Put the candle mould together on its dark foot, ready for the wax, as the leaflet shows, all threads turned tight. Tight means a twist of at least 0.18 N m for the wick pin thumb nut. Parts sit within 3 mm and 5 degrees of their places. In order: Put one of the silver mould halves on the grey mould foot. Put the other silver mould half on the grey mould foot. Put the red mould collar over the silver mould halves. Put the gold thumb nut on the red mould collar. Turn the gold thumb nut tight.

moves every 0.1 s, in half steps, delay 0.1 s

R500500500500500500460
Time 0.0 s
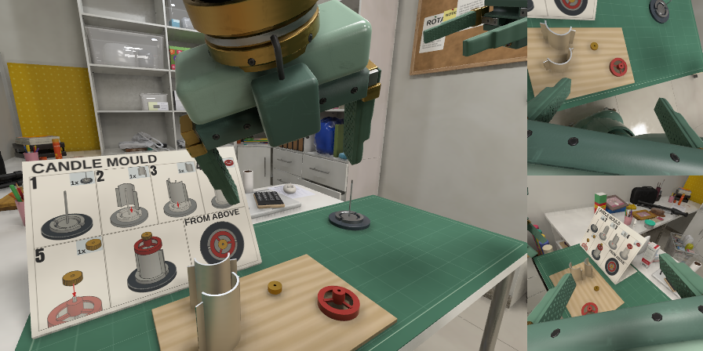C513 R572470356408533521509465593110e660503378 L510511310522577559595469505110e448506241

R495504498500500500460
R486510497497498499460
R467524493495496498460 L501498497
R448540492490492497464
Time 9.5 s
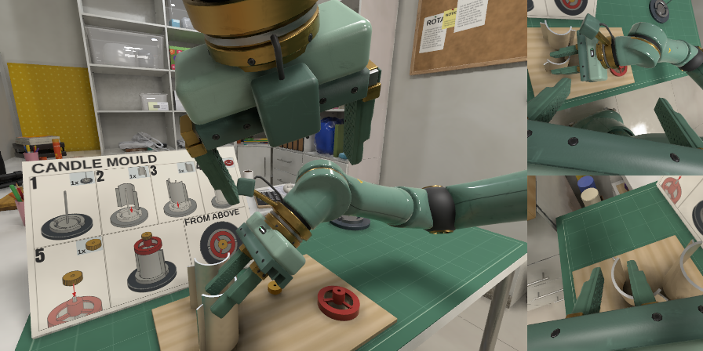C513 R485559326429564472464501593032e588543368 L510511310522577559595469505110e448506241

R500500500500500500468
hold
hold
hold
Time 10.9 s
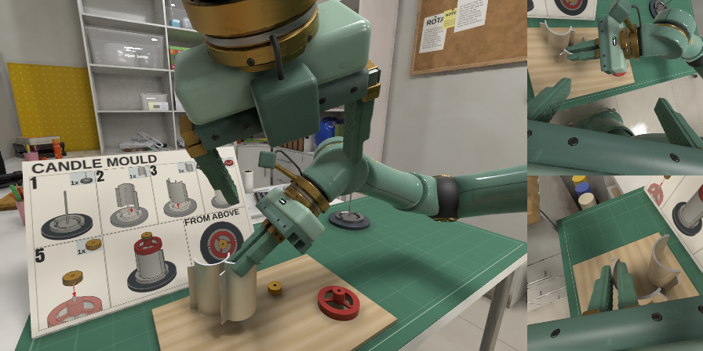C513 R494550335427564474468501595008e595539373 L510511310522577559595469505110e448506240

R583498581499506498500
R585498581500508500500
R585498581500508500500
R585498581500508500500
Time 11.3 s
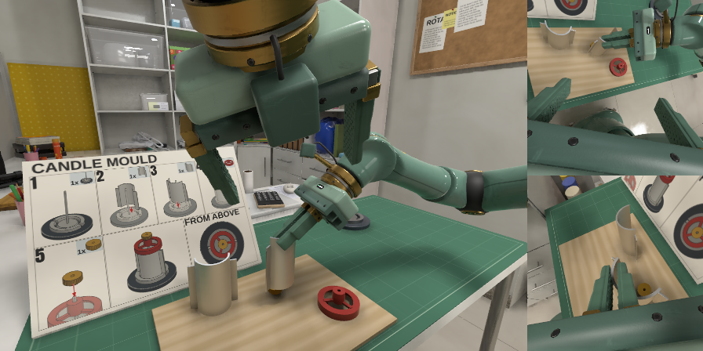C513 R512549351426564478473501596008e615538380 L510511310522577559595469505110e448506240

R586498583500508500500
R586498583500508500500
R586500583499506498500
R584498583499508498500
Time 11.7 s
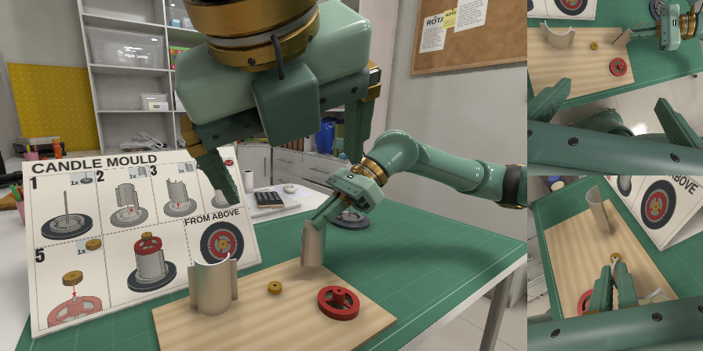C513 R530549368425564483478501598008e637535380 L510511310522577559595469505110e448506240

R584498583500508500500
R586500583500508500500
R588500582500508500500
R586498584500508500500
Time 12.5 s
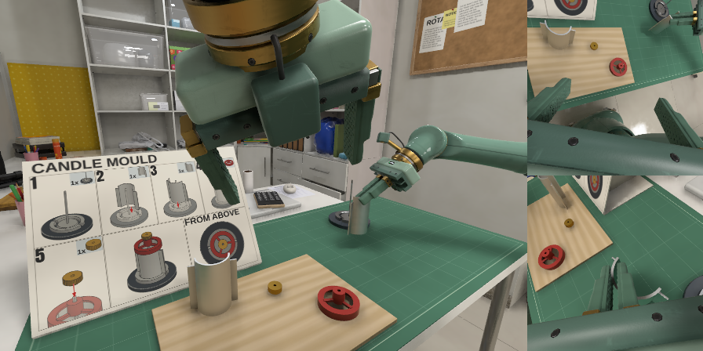C513 R563548400424564490488501599008e668523372 L510511310522577559595469505110e448506240

R558500593502518499500
R541502595500520500500
R518504585500516500500
R502508572501514497500
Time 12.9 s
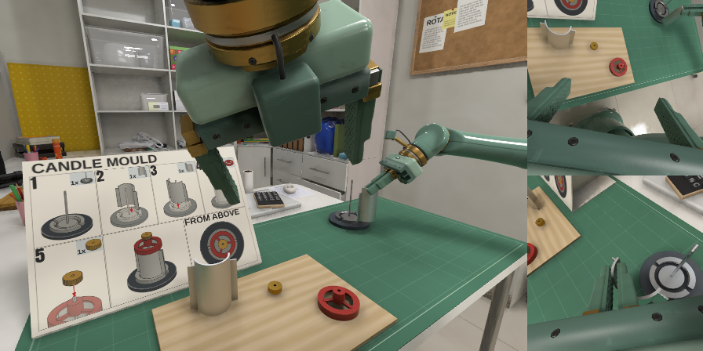C513 R576548419423564499499501600008e670520371 L511511310522577559595469505110e448506240

R489506549
R486504529502504499500
hold
R497500503
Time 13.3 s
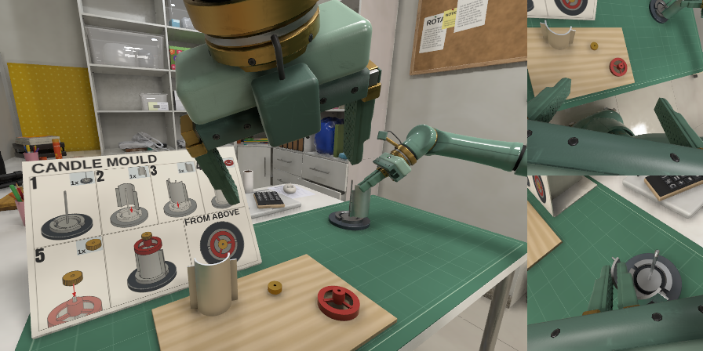C513 R575550431424564504506501600008e663523374 L510511310522577559595469505110e448505241

hold
R499498498
hold
hold
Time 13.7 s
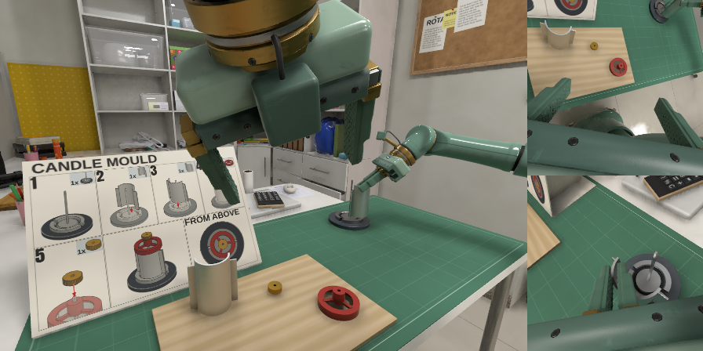C513 R575550431424565504506501600008e663523374 L510511310522577559595469505110e448506241

R497500503
R495500508
R489502517498502501500
R487502522
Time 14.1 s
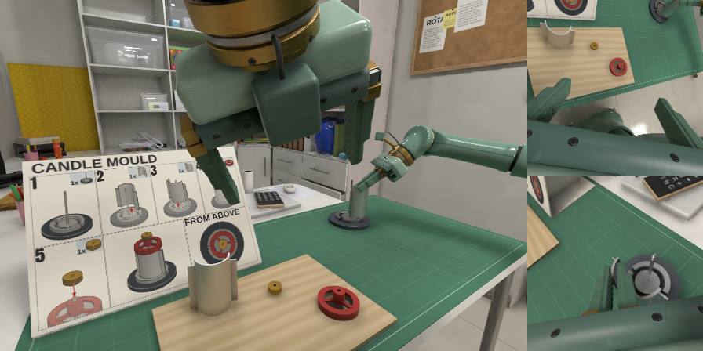C513 R574550432424565504506501600008e662524375 L510511310522577559595469505110e448506241

R485506523
R486508520500502500500
R491508514
R497506508
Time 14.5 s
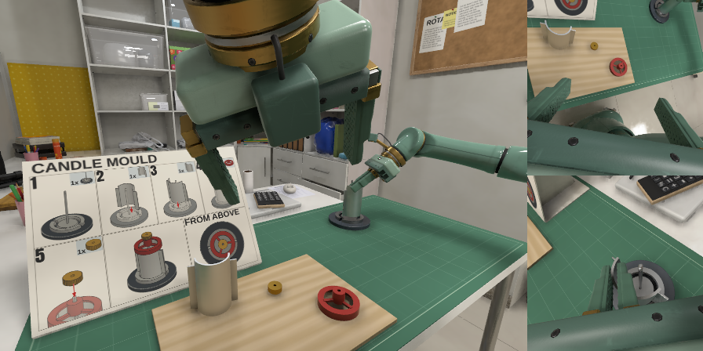C513 R571552437423564504507502600008e656525377 L510511310522577559595469505110e448506241

R499502503
hold
hold
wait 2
R502502499
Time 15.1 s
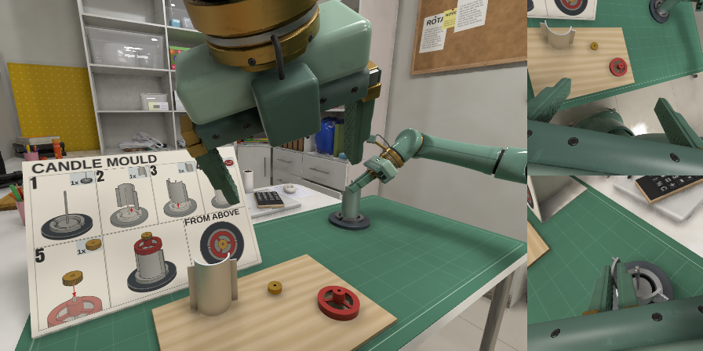C513 R571553438423564504507502600008e655526378 L510511310522577559595469505110e448506241

R502504499
R502506499
R499508498
R499510498
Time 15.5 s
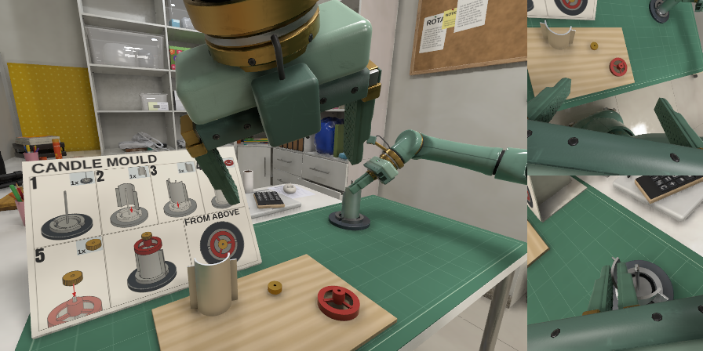C513 R571554438423564504507502600008e655526378 L510511310522577559595469505110e448506241

R501510497
R502510499
hold
R500502500
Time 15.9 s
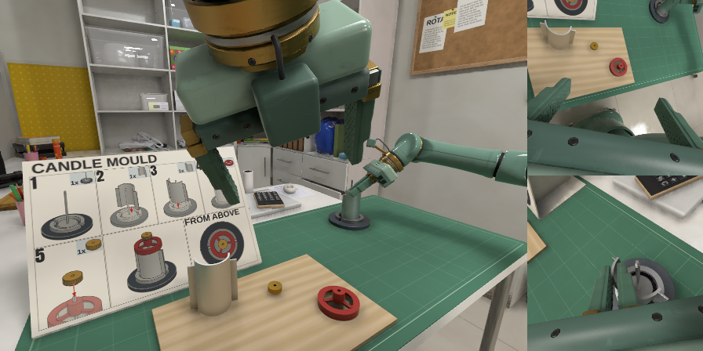C513 R571556438423564504507502600008e655527377 L510511310522577559595469505110e448506241

hold
hold
R500500500500500500510
R500500500500500500507
hold
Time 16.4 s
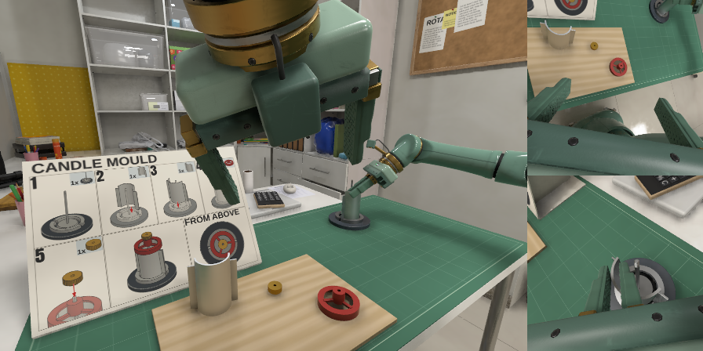C513 R571556438423564504507502600013e655527377 L510511310522577559595469505110e448506241

R501498497
R503494497
R504488499
R506474500
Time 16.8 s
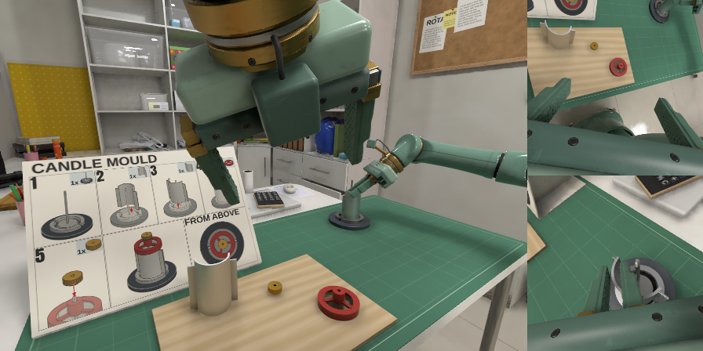C513 R571556438423564504508502600015e655527377 L510511310522577559595469505110e448506241

R513458499
R516444498
R518434495
R508436488500498500500
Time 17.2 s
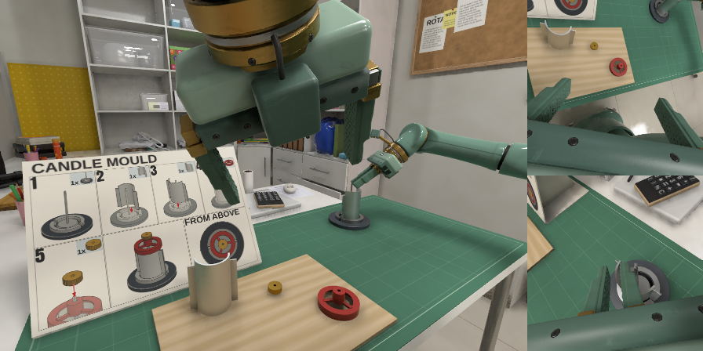C513 R573549438423564504507502600015e657524377 L510511310522577559595469505110e448506241

R492448475500496500500
R473468457500494500500
R451484440500490500500
R437496426501488502500
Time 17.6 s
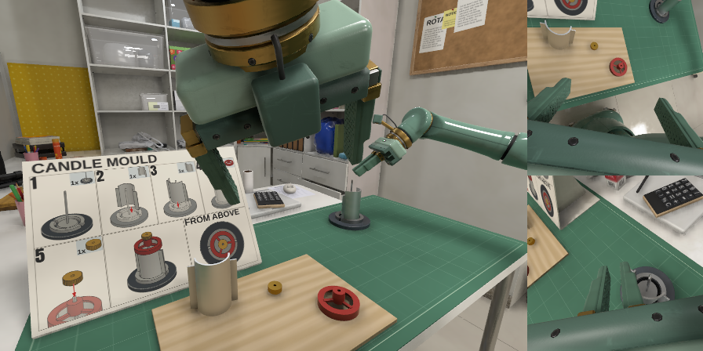C513 R570538431424564502504502600015e659520378 L511511310522577559595469505110e448506241

R428502421501488502500
R425504418500486500500
R424502416500486500500
R424502416503486501500
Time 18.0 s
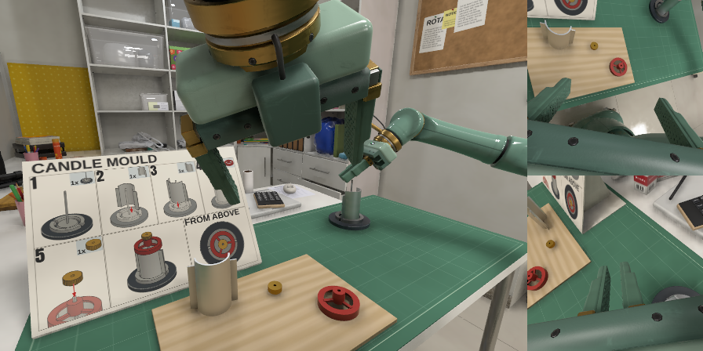C513 R555538415424564495495502600015e655523379 L511511310522577559595469505110e448506241

R424504416503488501500
R425504418500486500500
R425506418500486500500
R425506418501486502500
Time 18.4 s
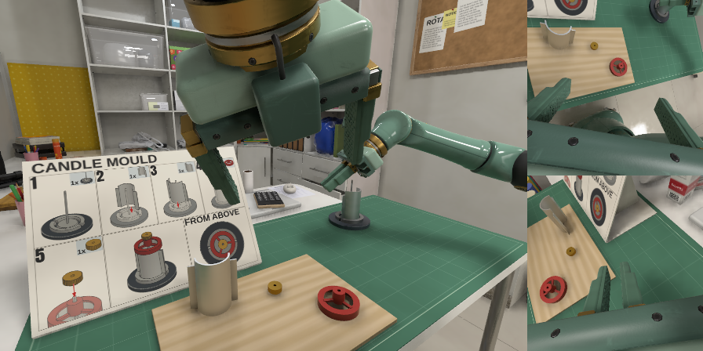C513 R539540398425565489486501599015e647526381 L510511310522577559595469505110e448505241

R425506418501486502500
R424506420500484500500
R424508420502482499500
R424510420502482499500
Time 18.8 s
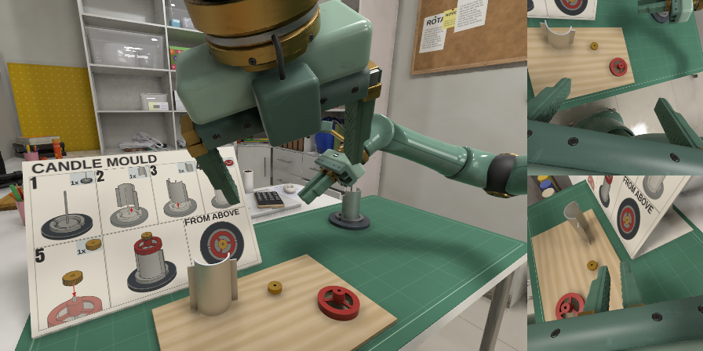C513 R525541383426564482477501597015e633529383 L511511310522577559595469505110e448505241

R424510420501482502500
R423508423501484502500
R423510423500484500500
R424510420500484500500
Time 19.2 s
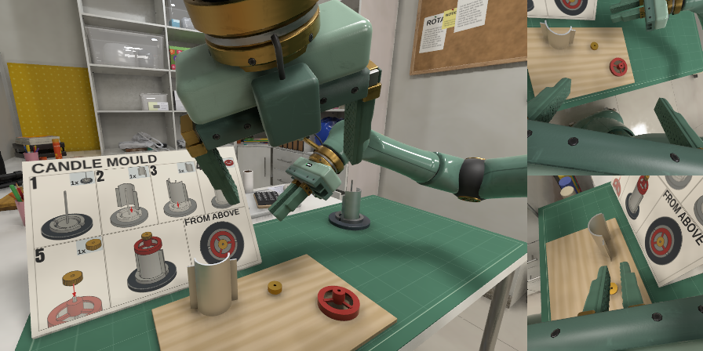C513 R506544365429565472463500593015e616531382 L510511310522577559595469505110e448505241

R425512422501484502500
R432512430503484501500
R441514441503488501500
R457516456500492500500
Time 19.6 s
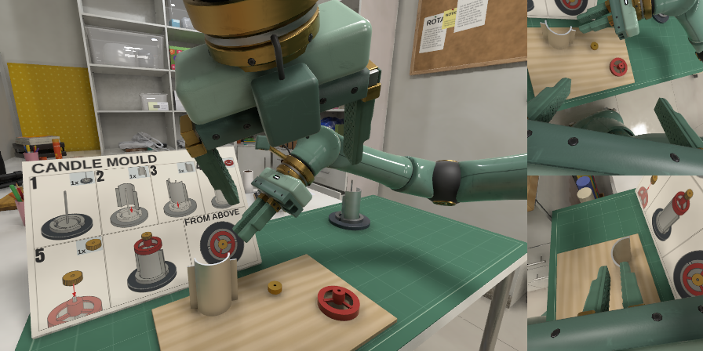C513 R491547350433565464453500588015e598532378 L510511310522577559595469505110e448505241

R473516474500496500500e471514481
R487512490
hold
hold
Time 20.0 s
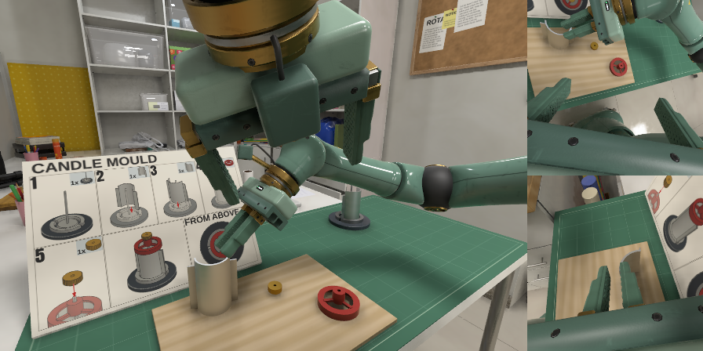C513 R486550345434565462450500587015e591533374 L510511310522577559595469505110e448506241

R502498499
hold
R498500501498500501517
R496506501
R492514501
R487522499498500501500
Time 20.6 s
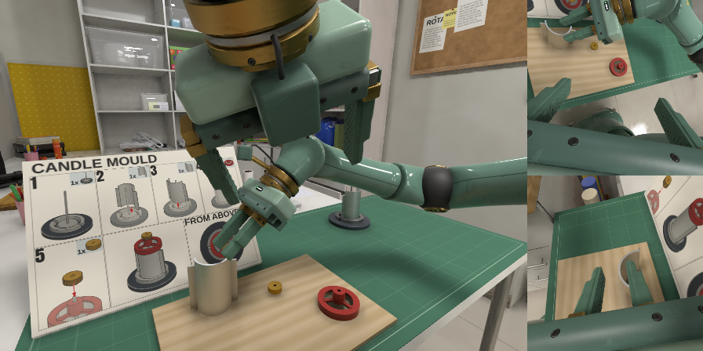C513 R486550345434564462450500587029e590534374 L510511310522577559595469505110e448506241

R486528497
R485532495
R490528495
R494518496
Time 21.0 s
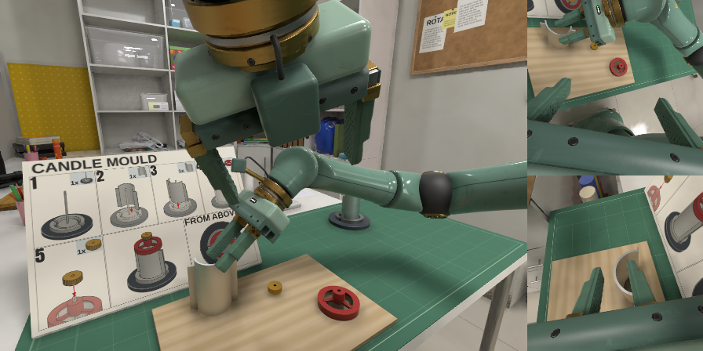C513 R483555345434564461450501587032e589537371 L510511310522577559595469505110e448506241

R497510497
hold
hold
hold
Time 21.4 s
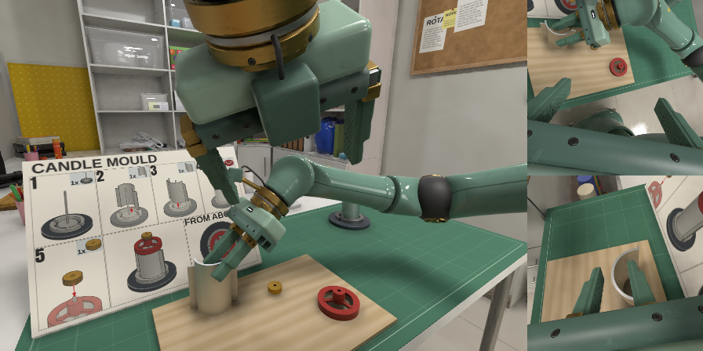C513 R481559345434564461450501587032e588538370 L510511310522577559595469505110e448506241

R502498499500498500468
hold
R500498500
hold
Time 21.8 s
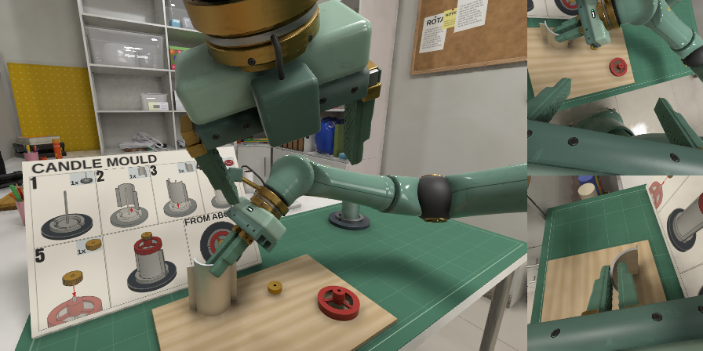C513 R481559345434564461450501586009e588538370 L510511310522577559595469505110e448506241

hold
hold
R502490499
R502480499
R502462499
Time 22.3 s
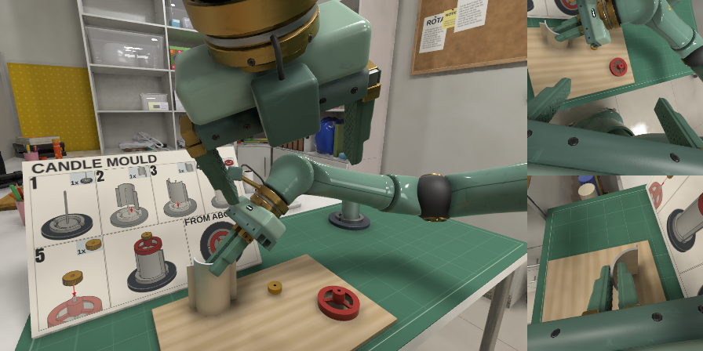C513 R481558345434564461450501586008e588537370 L510511310522577559595469505110e448506241

R502448499
R501434502500502500500
R505430507500504500500
R515436516500510500500
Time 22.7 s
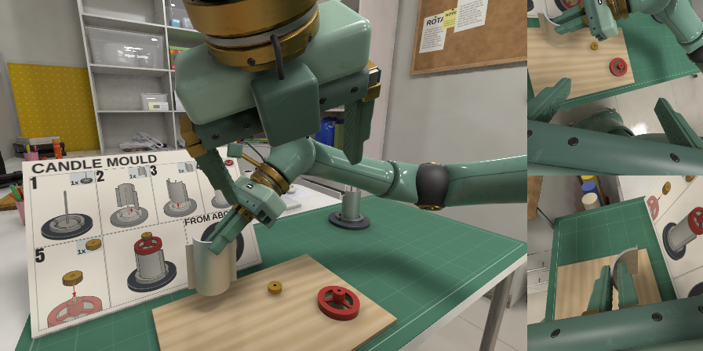C513 R482547345434564461450501587008e587532372 L510511310522577559595469505110e448506241

R525448527498518501500
R535464540499526503500
R544476552501532502500
R551482560500536500500
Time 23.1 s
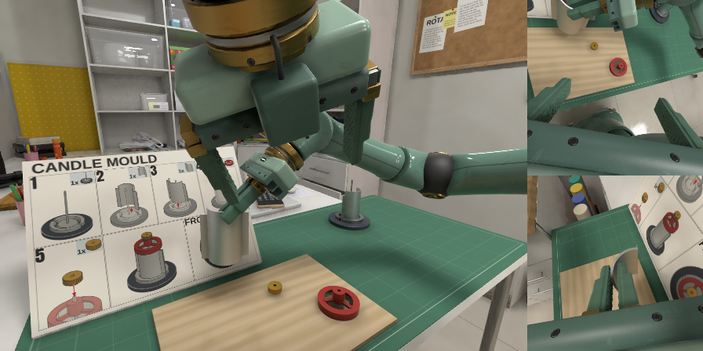C513 R487537352428563471464501593008e592527377 L510511310522577559595469505110e448506241

R554484561500538500500
R554486563500540500500e556502517
R556486562500540500500
R556486562500538500500
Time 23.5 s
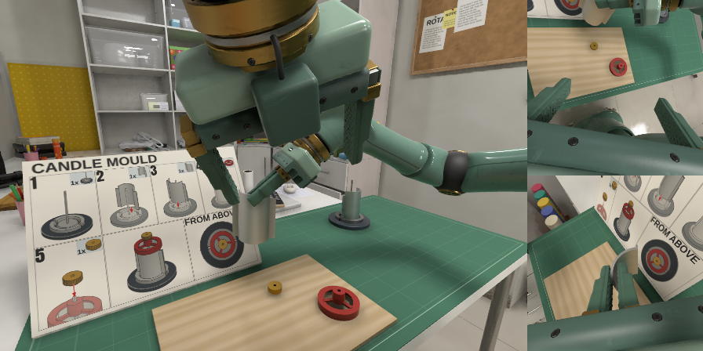C513 R499534365423564492491501600008e604527381 L510511310522577559595469505110e448506241

R557486564500538500500
R557486564500540500500
R557486564499540498500
R554488563501540497500
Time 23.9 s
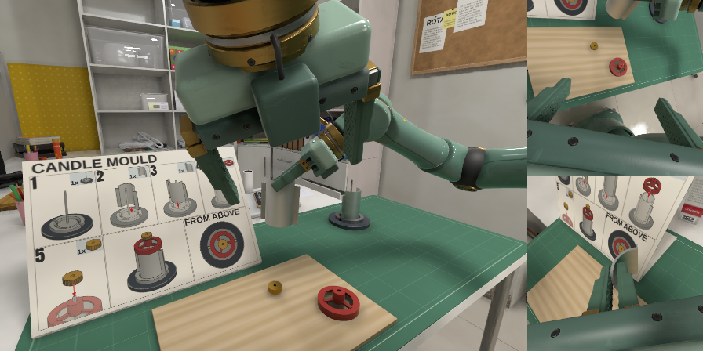C513 R511532378424563514519502598008e615526384 L510511310522577559595469505110e448506241

R554490563502540499500
R549494560500538500500
R543498561500538500500
R536504559501540497500e515474505
